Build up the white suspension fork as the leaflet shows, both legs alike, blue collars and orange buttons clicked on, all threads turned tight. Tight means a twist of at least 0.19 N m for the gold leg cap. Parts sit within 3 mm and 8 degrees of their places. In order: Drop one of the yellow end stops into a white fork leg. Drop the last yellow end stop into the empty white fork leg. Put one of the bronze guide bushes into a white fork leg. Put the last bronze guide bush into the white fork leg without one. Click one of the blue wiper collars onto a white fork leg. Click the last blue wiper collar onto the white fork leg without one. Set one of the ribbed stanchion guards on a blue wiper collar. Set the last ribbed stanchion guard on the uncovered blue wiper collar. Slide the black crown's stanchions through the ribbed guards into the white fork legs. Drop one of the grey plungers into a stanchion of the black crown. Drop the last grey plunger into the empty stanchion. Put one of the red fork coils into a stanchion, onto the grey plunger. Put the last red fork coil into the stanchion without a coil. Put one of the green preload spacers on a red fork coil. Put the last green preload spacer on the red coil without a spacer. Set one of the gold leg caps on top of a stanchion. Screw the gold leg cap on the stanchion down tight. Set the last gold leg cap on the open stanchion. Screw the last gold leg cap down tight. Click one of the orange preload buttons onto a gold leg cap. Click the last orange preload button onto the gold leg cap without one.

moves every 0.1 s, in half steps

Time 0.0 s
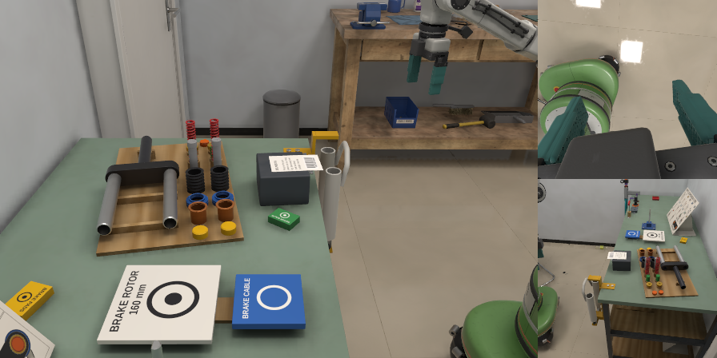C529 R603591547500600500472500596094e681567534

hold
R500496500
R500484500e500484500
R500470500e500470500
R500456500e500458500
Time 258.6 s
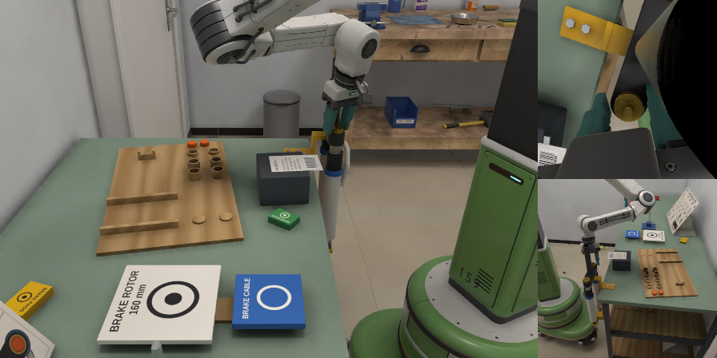C529 R543610520489597521587499550041e482541463

R497500497500424503500
R499500496501452502479
R500500497500480500500
R500500500500496500500
Re498494507
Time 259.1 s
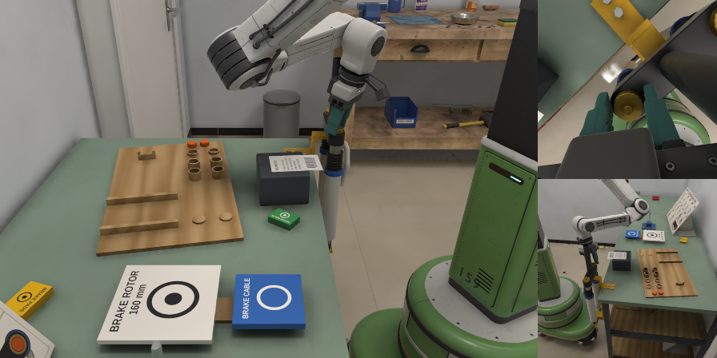C529 R543610519480597513553500585032e488550461

hold
hold
R501500502500512500500
R503500503500534500500
R503500503500560500500e468454512
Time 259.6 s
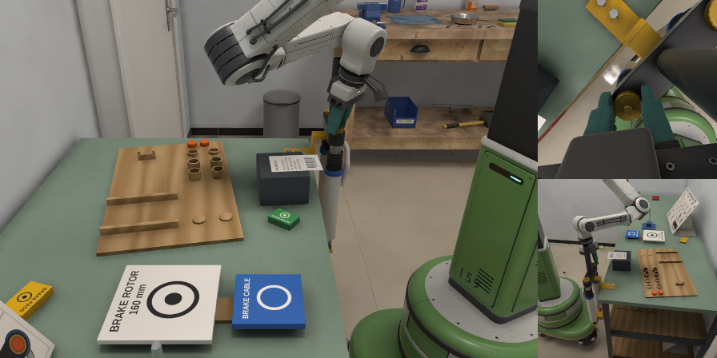C529 R543610519481597515562500578030e486547462

R504500505500586500500
R505500503500602500500e453416522
R505500503500608500500
R506500500500608500500e464404534
R506500500500608500500
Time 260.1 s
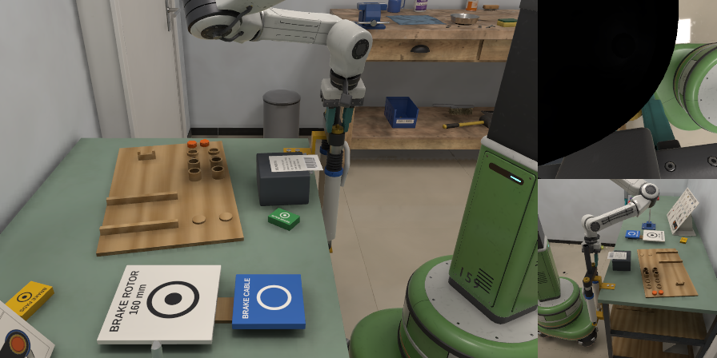C529 R544610520500597524600500500030e475525468

R504500499500608500500e485400553
R506500498500608500500
R503500497500596500500e508412564
R502500499500576500500
R500500500502548499500
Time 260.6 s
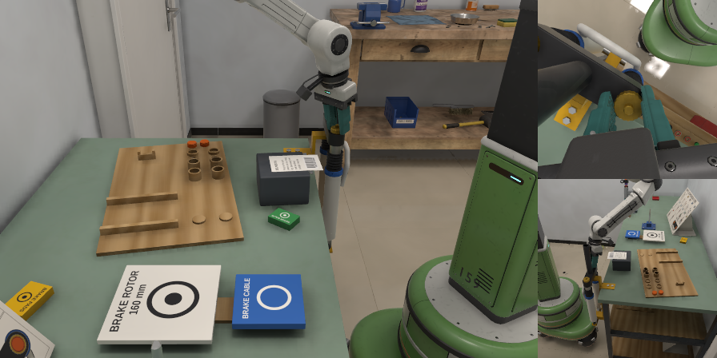C529 R545610519519597515563499423030e475502483

R500500500503522500500
hold
hold
R500500503500500500511
hold
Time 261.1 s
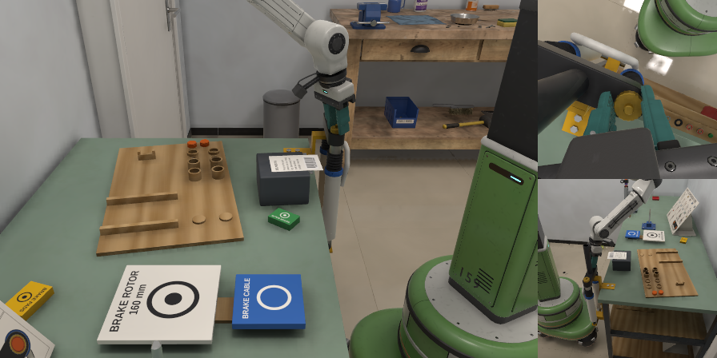C529 R545610519520597513555500417030e475500485

hold
hold
R500500500500496500500
R500500500500476500500e497518487
R500500500500454500500
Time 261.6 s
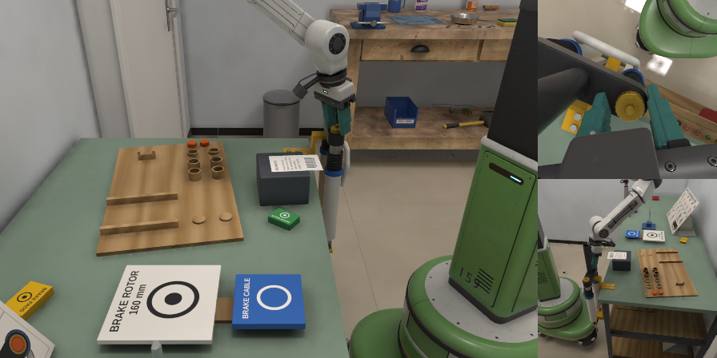C529 R545610520519597515561500421041e475502484

R497500500500426500500
R496500501500404500500e493584440
R496502501500394500500
R497500503500392500500e518598453
R496500501501392502500
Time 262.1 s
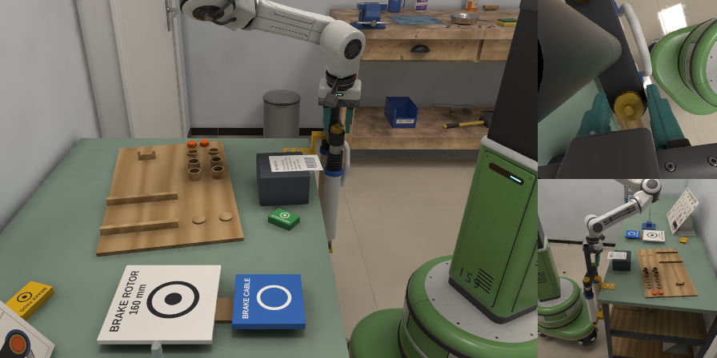C529 R544610520505597524599499483041e474523469

R494500500500392503500e536594471
R495500497498392501500
R496500495500396500500e550584481
R497500497500414500500
R499500498500438500479
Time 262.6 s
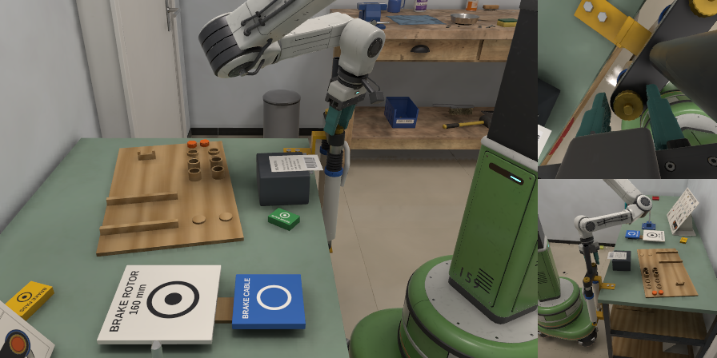C529 R543610519482597516565500576041e485546462

R499500498500466503500
hold
R500500500500500500500
hold
hold
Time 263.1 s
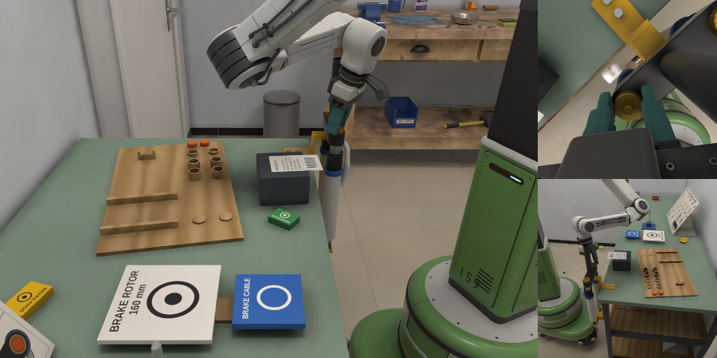C529 R543610519480597513553500585031e488549462

hold
hold
R501500502500504500500
R501500502500522500500e487480509
R503500503500546500500
R504500505500574500500e461440516
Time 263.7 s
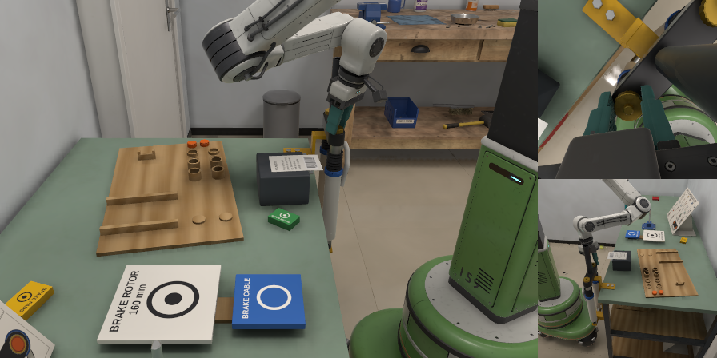C529 R543610519482597516566500575030e485545463

R505500503500596500500
R505500503500606500500e454412524
R506500500500608500500
R506502500500608500500e469402540
R506502498500608500500
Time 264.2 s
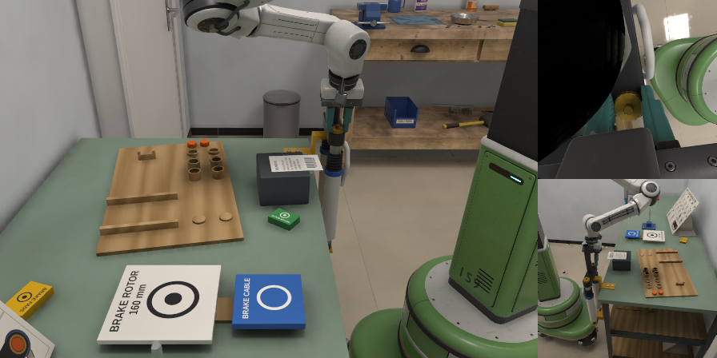C529 R544610520503597524599500490030e474523470

R506502498498608501500e491402560
R505502496500604500500
R502500499500584500500e513422560
R500500500500560500500
R500500500501534502500
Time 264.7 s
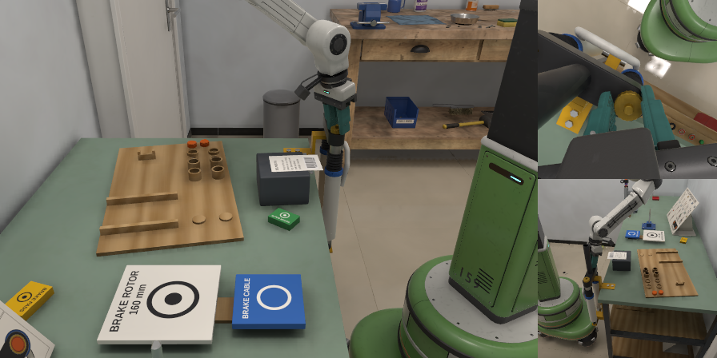C529 R545610519519597514560500420030e475501484

hold
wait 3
R498502501
hold
R498502501500500500500
hold
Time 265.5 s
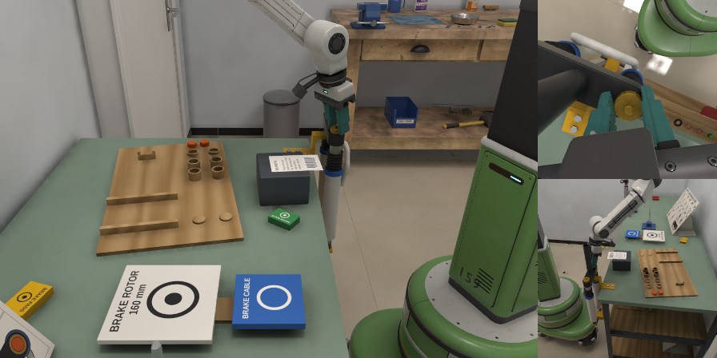C529 R545610519520597513556500417030e475500485

hold
R500502500501500502511
hold
hold
hold
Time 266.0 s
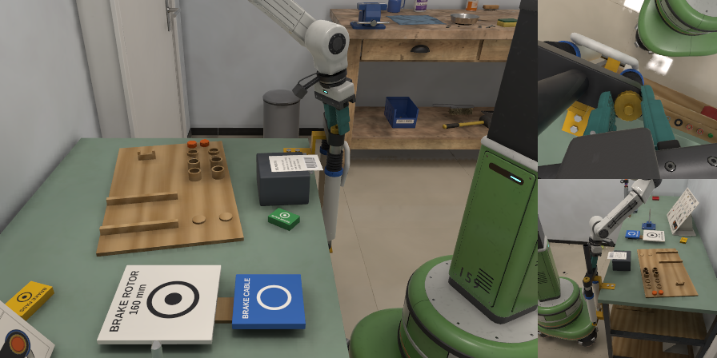C529 R546610519520597513556500417032e475500485

hold
hold
R500502500500496500500
R498502501500478500500
R498502501500454500500e489536469
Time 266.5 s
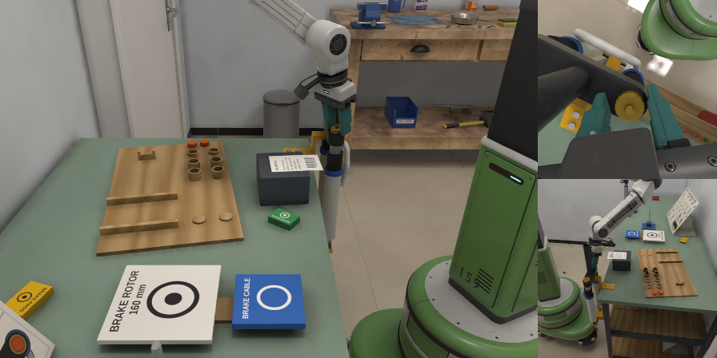C529 R545610519518597516564501423041e475502484

R497502503500426500500
R497502503499404498500e492586438
R497502503500394500500
R495502504501392502500e515600450
R495502504501390502500
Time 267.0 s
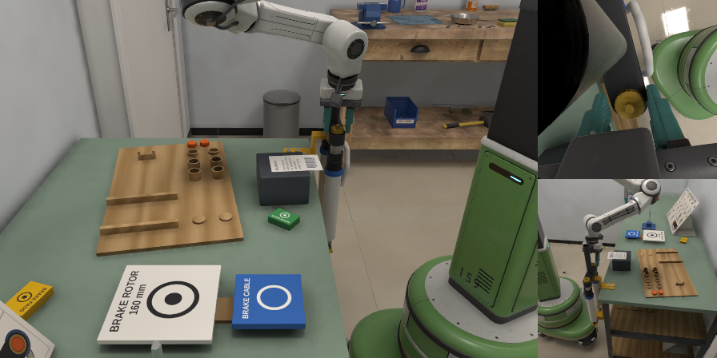C529 R544610519502597523600500492041e474523470

R494502502501390502500e536596469
R494502500501392502500
R494502500501396502500e550584481
R497502497501414502500
R499502498500438500479
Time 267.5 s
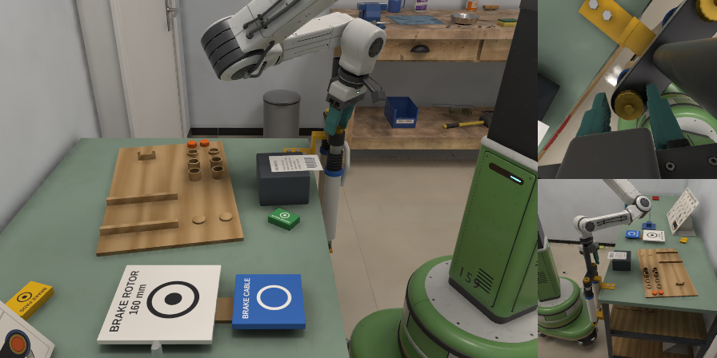C529 R543610519481597515561500579041e485546463

R499502498500466500500
hold
hold
hold
hold
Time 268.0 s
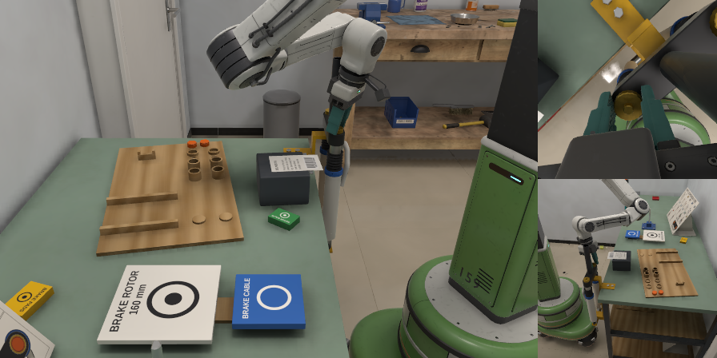C529 R543610519480597513553500585030e488549461

R501502502500504500500e497494508
R501502502500522500500e485480510
R503502503500548500500
R503502503500576500500e462442514
R504502505500598500500
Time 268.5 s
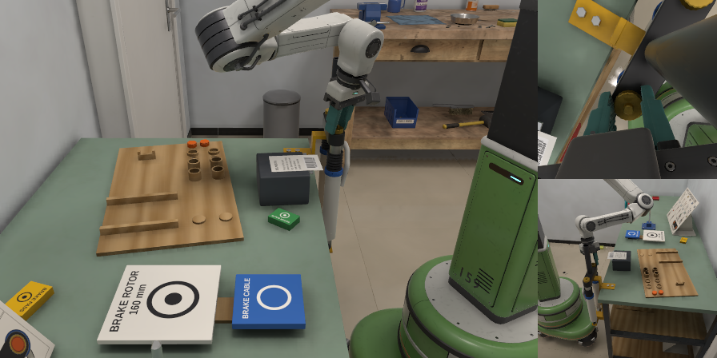C529 R543610519487597520582500557030e483542463

R505502503500608500500e454410527
R507504502501610502500
R506504500500610500500e470404539
R504504499500610500500e479400550
R506504498500610500500
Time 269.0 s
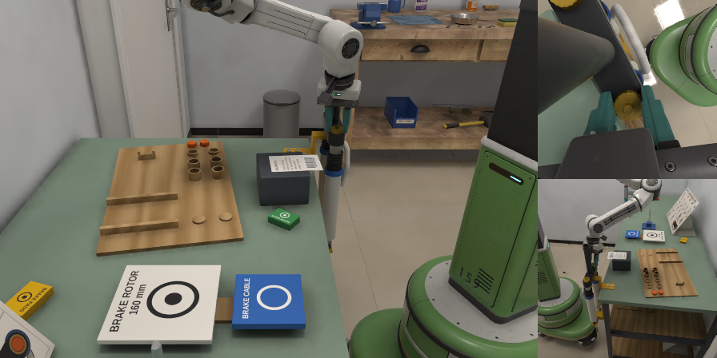C529 R545610520509597522592500462030e473517472

R506504498500606500500e505406567
R503504497500588500500
R502502499502564499500e517446547
R500502500502534499500
hold
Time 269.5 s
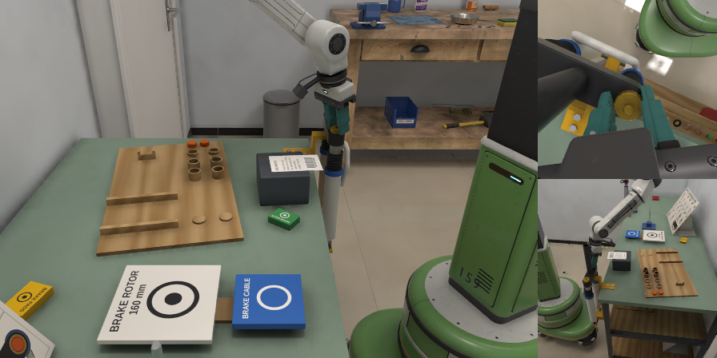C529 R545610519520597514557500418030e475500485

R500502503500504500500
hold
hold
R498504501502500499511
hold
